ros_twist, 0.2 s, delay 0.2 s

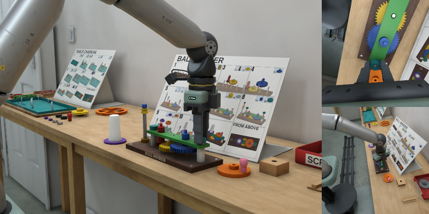R 565 -115 77, -1 0 -100, 90 43 -1, 25. Base. Camera -97 -842 328, 59 79 -17, 80 -60 -1

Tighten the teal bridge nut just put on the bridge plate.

twist: {linear: {x: 0.000, y: -0.002, z: -0.001}, angular: {x: 0.00, y: 0.00, z: -2.25}}
gripper: {position: 0.012}
cmd_vel: {linear: {x: 0.000, y: 0.000}, angular: {z: 0.00}}
